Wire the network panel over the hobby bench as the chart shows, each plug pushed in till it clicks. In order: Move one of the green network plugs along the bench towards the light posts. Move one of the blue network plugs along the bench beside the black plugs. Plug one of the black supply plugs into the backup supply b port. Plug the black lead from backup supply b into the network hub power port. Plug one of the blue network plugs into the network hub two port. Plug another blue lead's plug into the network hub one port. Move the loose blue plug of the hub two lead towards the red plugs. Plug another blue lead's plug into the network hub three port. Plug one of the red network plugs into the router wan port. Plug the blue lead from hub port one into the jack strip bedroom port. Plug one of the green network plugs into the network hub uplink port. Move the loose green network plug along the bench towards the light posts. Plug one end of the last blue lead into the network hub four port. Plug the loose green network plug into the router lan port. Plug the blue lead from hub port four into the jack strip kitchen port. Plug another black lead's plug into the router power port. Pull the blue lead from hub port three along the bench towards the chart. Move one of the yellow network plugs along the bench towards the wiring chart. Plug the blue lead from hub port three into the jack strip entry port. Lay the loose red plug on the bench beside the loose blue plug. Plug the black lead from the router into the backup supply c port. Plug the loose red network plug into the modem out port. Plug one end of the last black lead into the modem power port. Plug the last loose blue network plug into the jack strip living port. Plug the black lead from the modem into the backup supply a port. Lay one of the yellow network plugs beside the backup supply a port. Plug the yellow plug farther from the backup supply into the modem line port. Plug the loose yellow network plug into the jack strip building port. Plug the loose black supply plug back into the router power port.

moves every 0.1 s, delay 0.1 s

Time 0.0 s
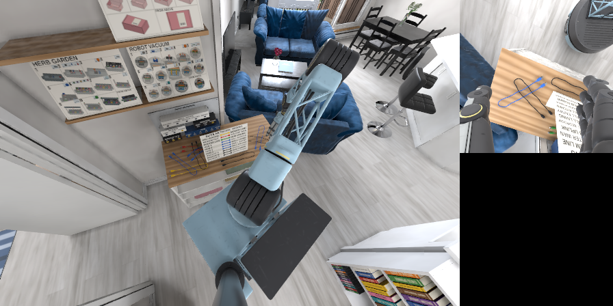C557 R595726453500600500424500435152t500408676i530590678m500590678r470590678e583565383

hold
Ri500503499r500503499
Ri500513494r500513494
Ri500520490r500520490
Ri500528483r500528483
Ri500522485r500522485
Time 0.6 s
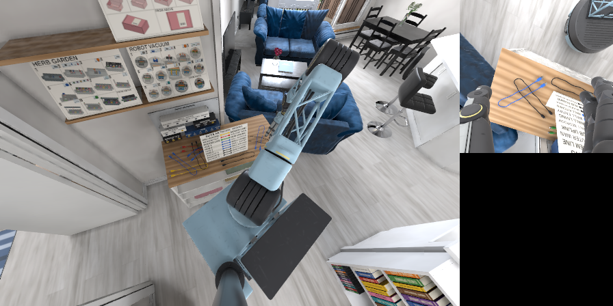C557 R595726453500600500424500435152t500408676i530611668m500590678r470611668e583565383

Ri500512491r500512491
Ri500506495r500506495
Ri500503497r500503497
hold
R500495500t500504500m500497500
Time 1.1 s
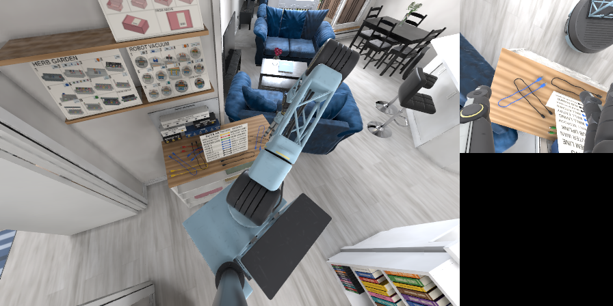C557 R595726453500600500424500435152t500407676i530623659m500590678r470623659e583565383

R500488500t500507500m500493500
R500483500t500510500m500490500
R499483499t500510499m500490499
R499488499t500510499m500490499
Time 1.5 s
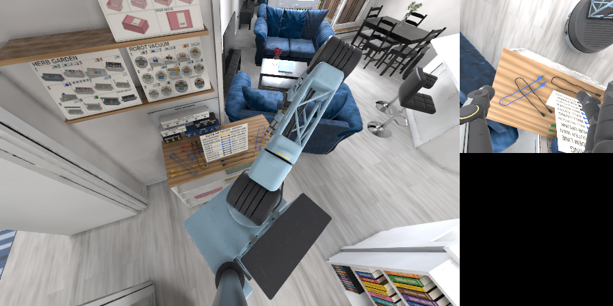C557 R596720453500600500424500435142t500416676i530621660m500581679r470621660e582561381

R499494500t500508500m500490500
Rt500507500m500490500
Rt500506500m500489500
Rt500507500m500489500
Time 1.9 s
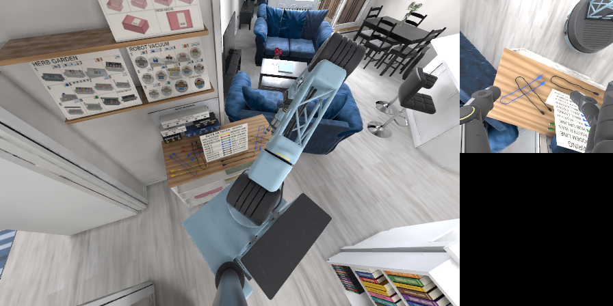C557 R595718453500600500424500435119t500426676i530621660m500568678r470621660e582560380

Rt500507500m500489500
Rt500508499m500489500 B500500495
Rt500508500m500488500 B500500486
Rt500509499m500488497 B500500476
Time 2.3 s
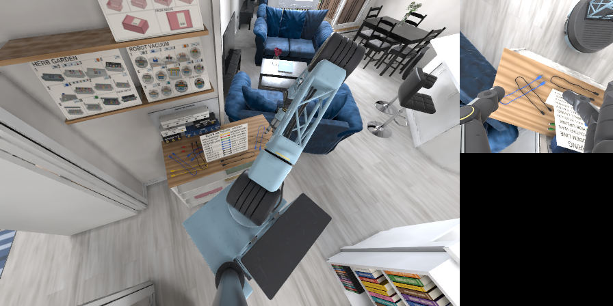C557 R595718453500600500424500435098t500434676i530621660m500555678r470621660e583560380

R502500499t500509500m500488492 B500500467
Rt500509500m500489487 B500500458
R501500499t500509500m500490485 B500500450
Rt500509500m500490490 B500500442
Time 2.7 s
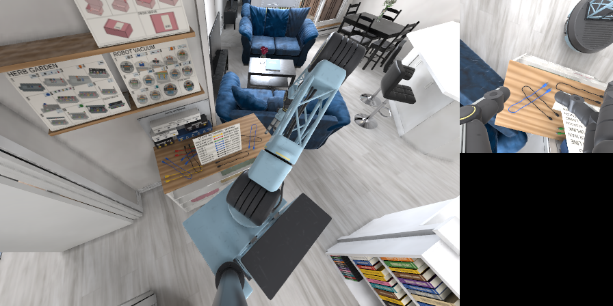C557 R596718453500600500424500435072t500443676i530621660m500539668r470621660e584560379

R501500499t500510495m500490495 B500500436
Rt500511491m500490499 B500500432
Rt500511486m500489500 B500500428
R500499500t500511486m500495500 B500500425
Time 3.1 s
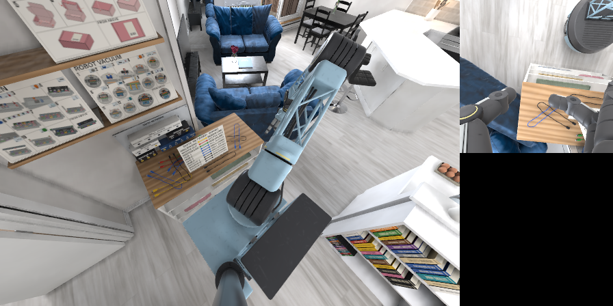C557 R596718453500600500424500435047t500456670i530621660m500527660r470621660e585560378

Rt500510490m500495500 B500500424
Rt500508495m500496500 B500500424
Rt500506499 B500500426
Rt500506501 B500500429
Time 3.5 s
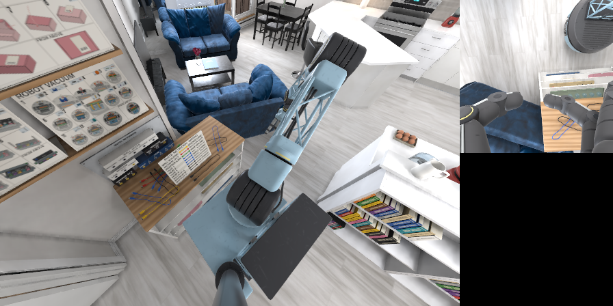C557 R596718453500600500424500435028t500468657i530621660m500520660r470621660e585560378

Rt500506501 B500500432
Rt500506500 B500500437
Rt500505500 B500500444
R499500500t500505500 B500500452
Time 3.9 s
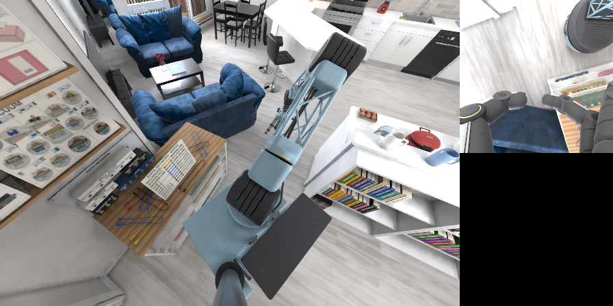C557 R596718453500600500424500435021t500475658i530621660m500519660r470621660e584560379

Rt500501499m500498499 B500500460
R498500500t500503498i500501499m500492497r500501499 B500500468
Rt500502500i500504497m500500499r500504497 B500500478
Ri500505496m500502501r500505496 B500500488
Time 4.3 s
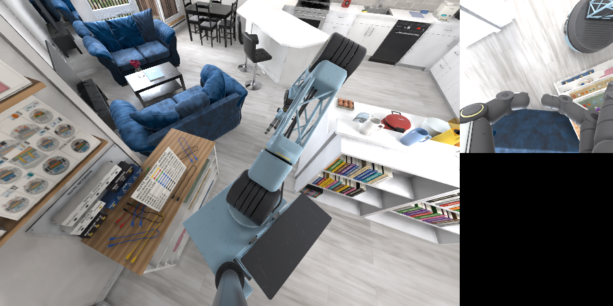C557 R596718453500600500424500435014t500478657i530621661m500515659r470621661e583560380

R498499501i500504496r500504496 B503500499
B513500513
R498500501i500501499r500501499 B528501530
Ri500504496r500504496 B543502544
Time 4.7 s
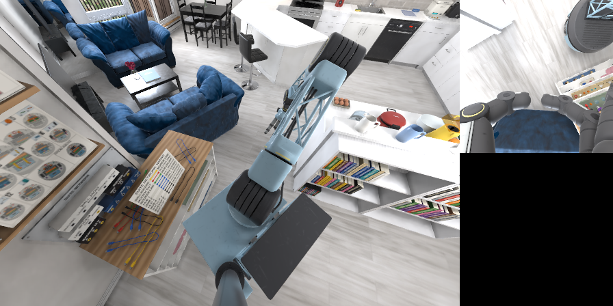C557 R595718454499600501424500435016t500479658i530622660m500518660r470622660e578560384

R494501503i500504496r500504496 B552502552
B556503556
R500499499 B555503556
Ri500503497r500503497 B549502549
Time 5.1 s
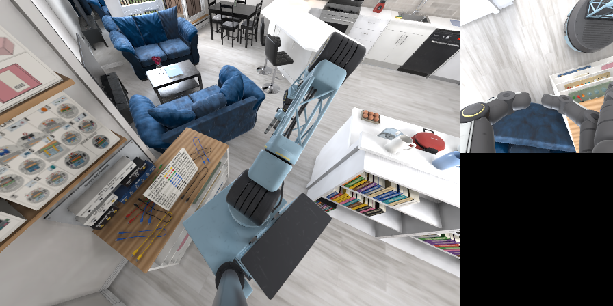C557 R595718453500600500424500435016t500479658i530622660m500518660r470622660e578560383

Ri500503497r500503497 B538502537
B524501525
R503499496
R505499496i500503497r500503497
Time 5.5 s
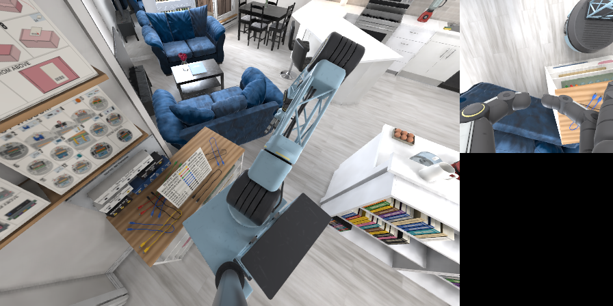C557 R595718453501600500424500435016t500479658i530621660m500518660r470621660e582560380

hold
hold
Ri500503497r500503497
hold
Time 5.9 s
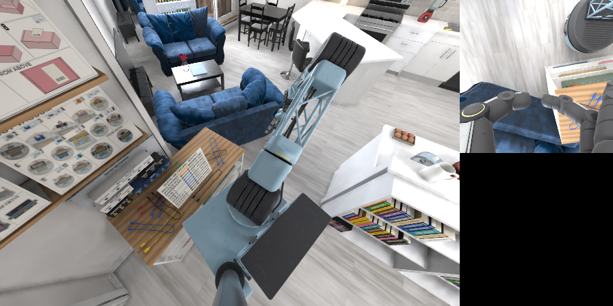C557 R595718453500600500424500435016t500479658i530620661m500518660r470620661e582560380

hold
Ri500503497r500503497
hold
Ri500506495r500506494
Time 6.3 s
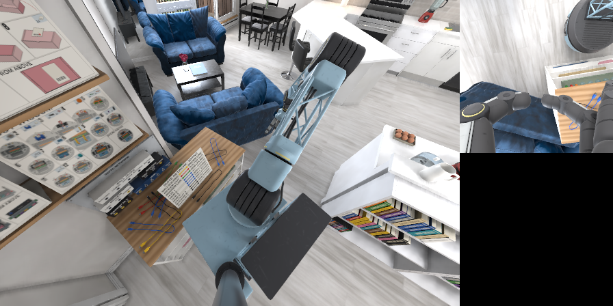C557 R595718453500600500424500435016t500479658i530618663m500518660r470618663e582560380

Ri500507494r500507494
R500504499i500507493e500504500
R500510500i500503497r500504497e500510500
R500515500i500502498r500503497e500516500
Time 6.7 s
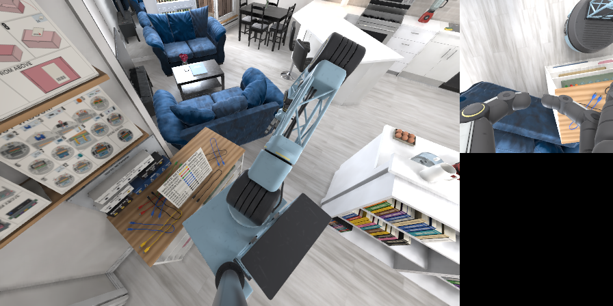C557 R595719453500600500424500435016t500479658i530623659m500518660r470623659e582561380

R500519500e500520500
R500524500i500504496e500524501
R500527500e501526502
R500524500e500523501
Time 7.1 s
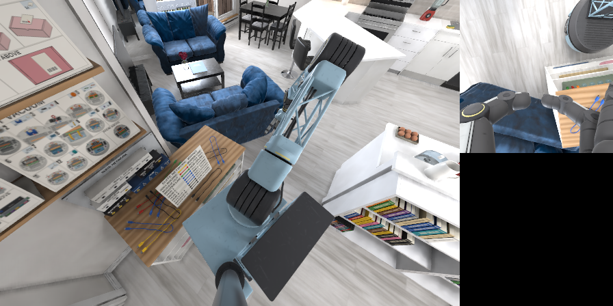C557 R595719453500600500424500435016t500479658i530622659m500518660r470625657e582563381

R500521500i500504496e500521500
R499520500e500520500
R499520500e500520500
R500519500e500519500
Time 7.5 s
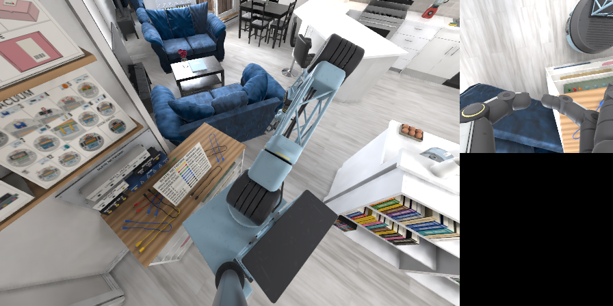C557 R595720453500600500424500435016t500479658i530622660m500518660r470625657e582563381

R500518500e500518499
R500518499e500519500
R500520499e500520500
R500520500e500520500
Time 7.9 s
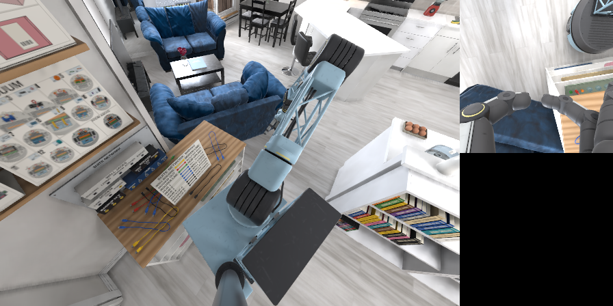C557 R595720453500600500424500435016t500479658i530622660m500518660r470625657e582563381

R500519500e500519500
R499517500e499518500
R499518500e499519500
R500520500e500521500
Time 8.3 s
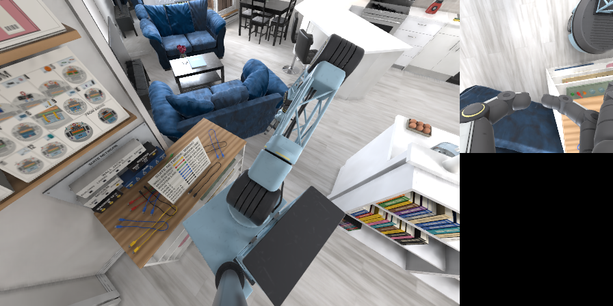C557 R595720453500600500424500435016t500479658i530622660m500518660r470625657e582563381

R500519500e500520499
R500514500e500516497
R500508499e500510498
hold
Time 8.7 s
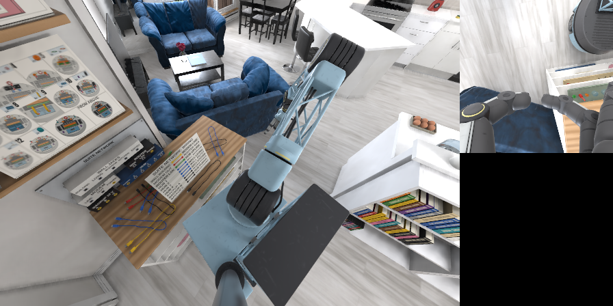C557 R595718453500600500424500435016t500479658i530622660m500518660r470625657e582561380

hold
hold
hold
hold
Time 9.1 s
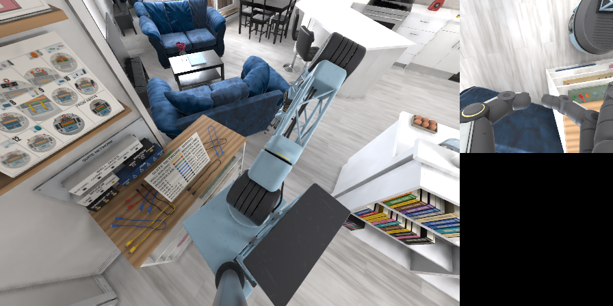C557 R595718453500600500424500435016t500479658i530622660m500518660r470625657e582560380

R494500499
R487499498
R475498500499503501500
R464498502499506501500
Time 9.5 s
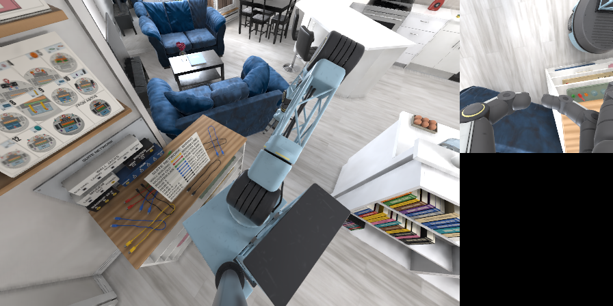C557 R590718453499600500423499436016t500479658i530622660m500518660r470625657e579559381

R451498504498508501500
R440497505498510502500
R435496506498509502500
R435496506499508503500
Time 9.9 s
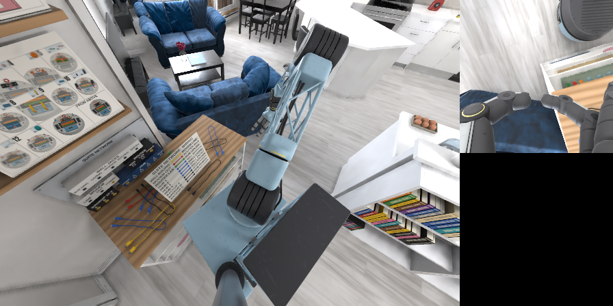C557 R565717455497600498415496447016t500479658i530622660m500518660r470625657e566556387

R435495508499507503500
R434495509500506503500
R433495509500504503500
R434495509500504503500
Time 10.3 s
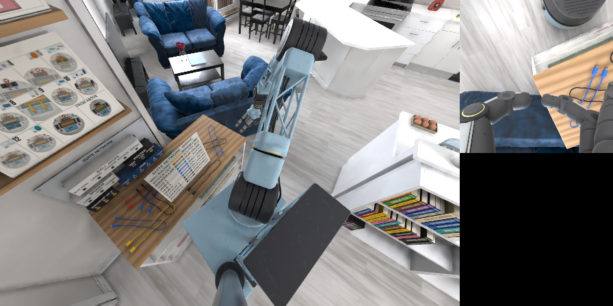C557 R537715459493600498411493455016t500479658i530622660m500518660r470625657e551554391

R435494509501504502500
R434494508501503502500
R433494507501502502500
R434494507501501502500
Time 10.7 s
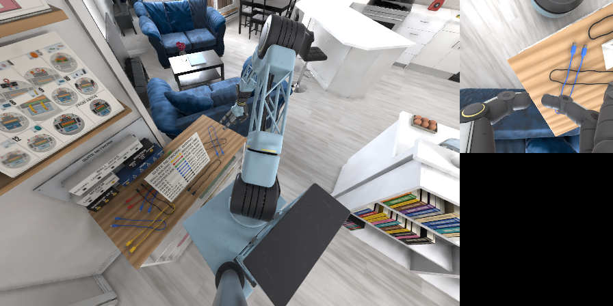C557 R508712463490600499409491460016t500479658i530622660m500518660r470625657e536553394

R434493506501500502500
R434493505501499502500
R434494503501498502500
R434495501501496502500
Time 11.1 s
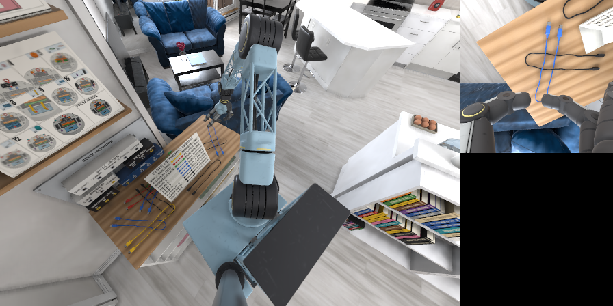C557 R479709465488599500410489459016t500479658i530622660m500518660r470625657e520553396

R434496498501494501500e461504501
R434497494501492501500
R434498490502490501500
R436500487502488501500
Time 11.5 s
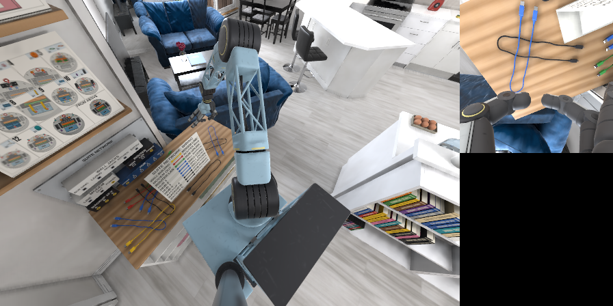C557 R450708463487599500415489448016t500479658i530622660m500518660r470625657e504556396

R437502483502486501500
R438505479502485501500
R440507475503484502500
R442510472503483502500
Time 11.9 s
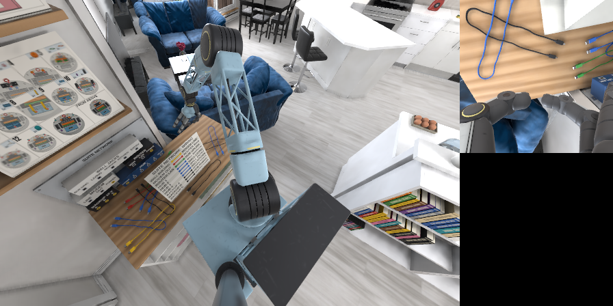C557 R423710454485599500429490430016t500479658i530622660m500518660r470625657e490559396

R444514469503483502500
R447517467503483502500
R451521463503483503500
R457526459503484504500
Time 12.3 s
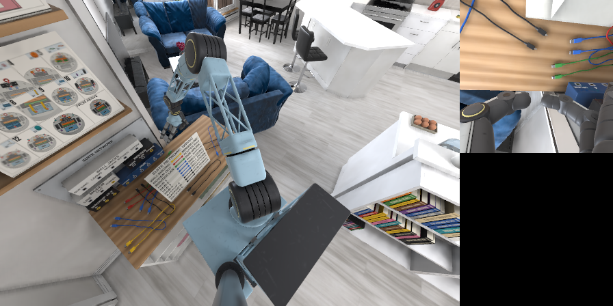C557 R400717440482598500450491414016t500479658i530622660m500518660r470625657e476565394

R463532458504485505500
R469536457504487505500
R479538458503489505500
R487536462503491505500
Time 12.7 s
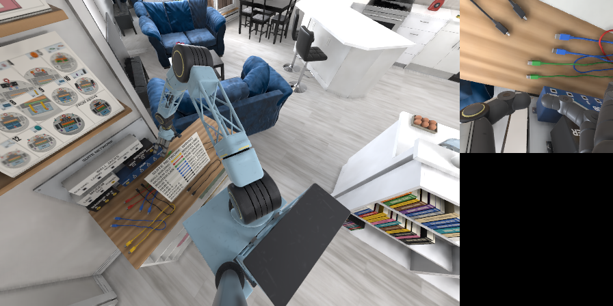C557 R386733422476597501468493405016t500479658i530622660m500518660r470625657e465572393

R488528470502494504500
R485519479501497503500
R485511489
R488504496
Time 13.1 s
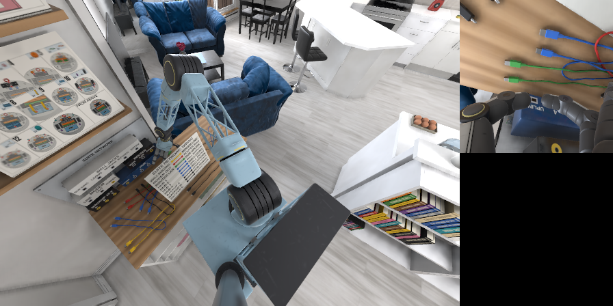C557 R379742412472596502474494404016t500479658i530622660m500518660r470625657e457577391

R495501499
R499500499
hold
hold
hold
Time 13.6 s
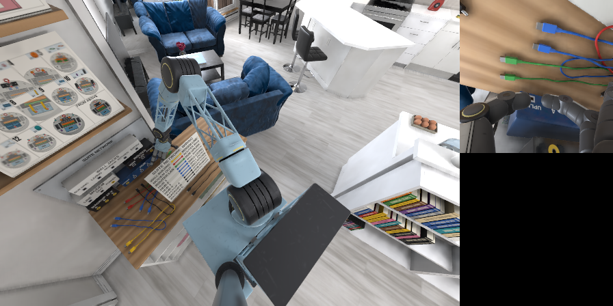C557 R378742412472596501474494404016t500479658i530622660m500518660r470625657e456578390

Re494498495
Re491496492
Re491496492
hold
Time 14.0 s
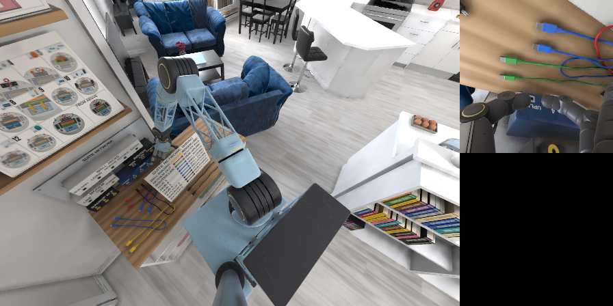C557 R378742412472596501474494404016t500479658i530622660m500518660r470625657e453577388

Re492497493
hold
Re491497492
hold
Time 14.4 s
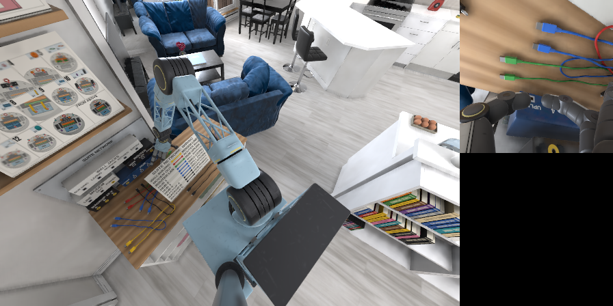C557 R378742412472596501474494404016t500479658i530622660m500518660r470625657e450576386

Re492497492
Re490498491
hold
Re492498493
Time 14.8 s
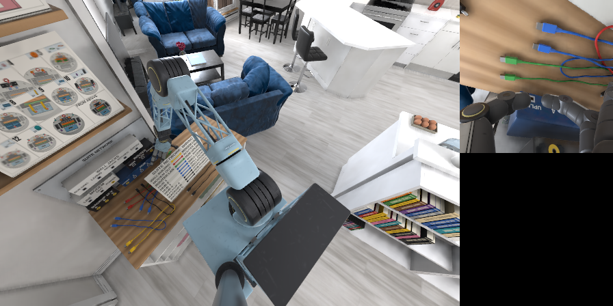C557 R378742412472596501474494404016t500479658i530622660m500518660r470625657e447575383

Re491498491
Re491498491
hold
Re492498492
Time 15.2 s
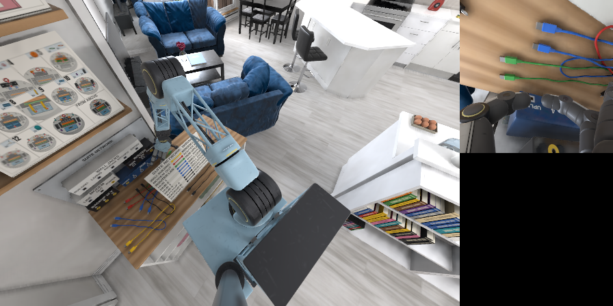C557 R378742412472596501474494404016t500479658i530622660m500518660r470625657e444574380

Re489499490
hold
hold
hold
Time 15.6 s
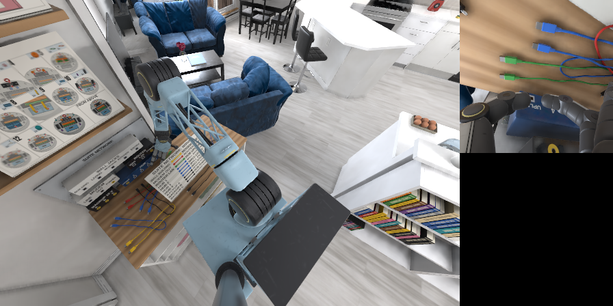C557 R378742412472596501474494404016t500479658i530622660m500518660r470625657e441574377

hold
hold
R500498499500502500500
R502497499500505500500
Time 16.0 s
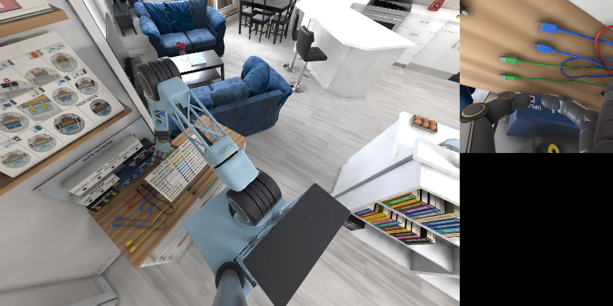C557 R378742412472596502473494404016t500479658i530622660m500518660r470625657e441574377

R508500506500506499500
R515505516499505498500e498504500
R522509530498501496500
R528512540497498494500
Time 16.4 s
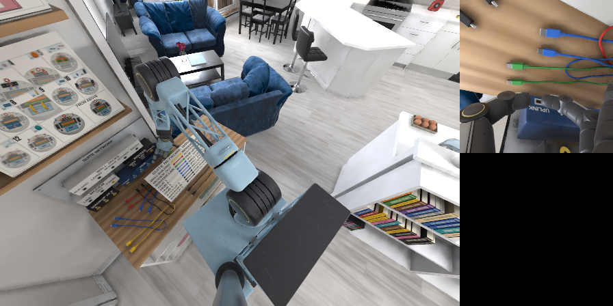C557 R384743418475597502467493406016t500479658i530622660m500518660r470625656e440575377

R533513543496501493500
R536514540496508493500
R536513531496518493500e492518501
R533512523497527493500
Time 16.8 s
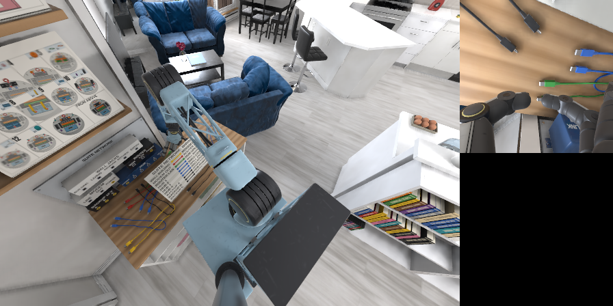C557 R399749435485599498455491411016t500479658i530622660m500518660r470625656e440584381

R526510515498531494500
R522508510498532495500
R517507506498533497500
R512506503498533497500e485509489
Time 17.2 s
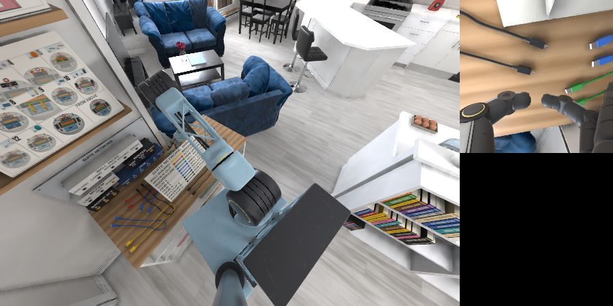C557 R409753440491600499418492443016t500479658i530622660m500518660r470625656e435588379

R507505499498533498500e483508486
R503504496499533498500
R501503493499533499500
R499502490499533499500
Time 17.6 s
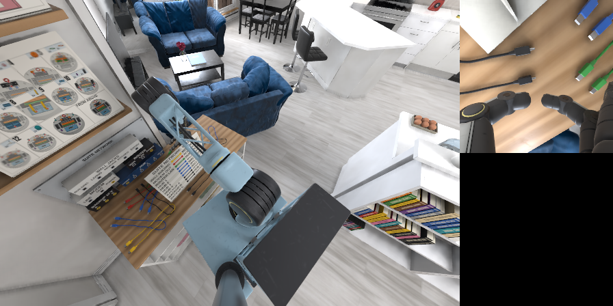C557 R411755439493600501401493490016t500479658i530622660m500518660r470625656e429591373

R497501487500533499500e480502477
R494500485500533499500e477504473
R492500481501533499500
R491499479501533498500
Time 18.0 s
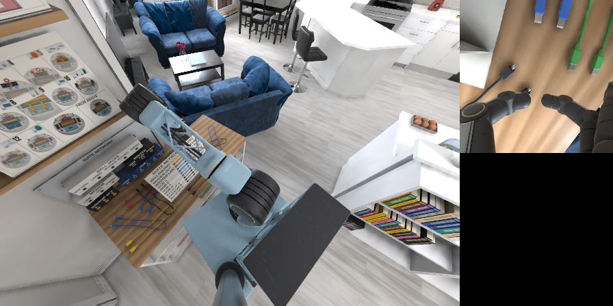C557 R409756432495600504408494540016t500479658i530622660m500518660r470625656e420592362

R490497476502532497500
R489496473502531496500
R488493470503531496500e470509445
R489491469503530495500e471511441
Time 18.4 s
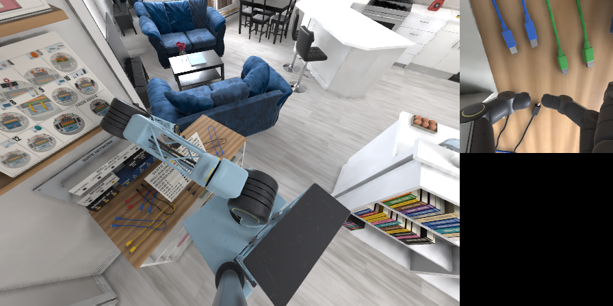C557 R405753421502600508437495578016t500479658i530622660m500518660r470625657e408594343

R489488467503526493500e473514437
R490486467503522491500
R489489467504512490500
R488497467506495488500
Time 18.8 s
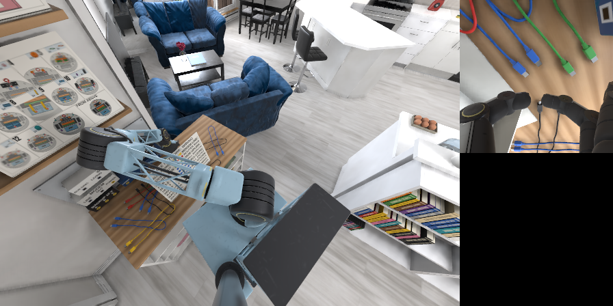C557 R400748407516598510464496593016t500479658i530622660m500518660r470625657e399600317

R488505470507481487500
R489511476507475489500e492522447
R492514483506478492500e495522458
R497514488505488494500
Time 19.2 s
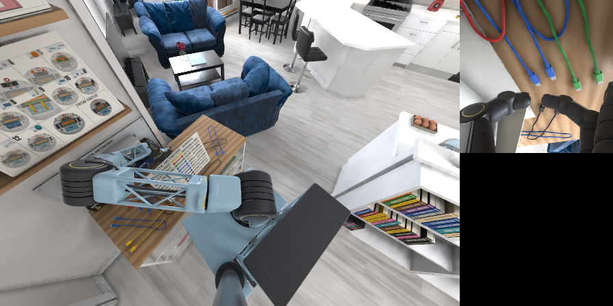C557 R396752397525593526438495578016t500479658i530622660m500518660r470625656e395609295

R499511492504496496500
R500508496502502498500
R500504499501504500500
hold
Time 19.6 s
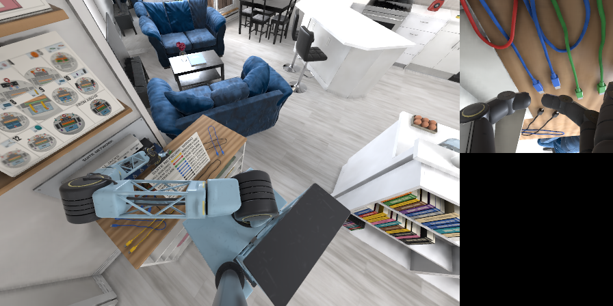C557 R395755394529591530437494578016t500479658i530622660m500518660r470625656e394615289

hold
hold
Re500492510
R501500500e501483519
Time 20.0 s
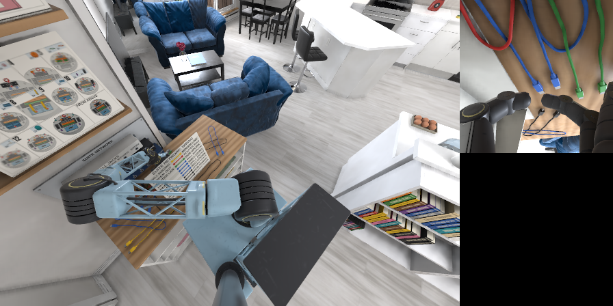C557 R395756394529591530438494578016t500479658i530622660m500518660r470625656e394614290

Re502479523
Re503480522
Re503482522
R500500500e504483522
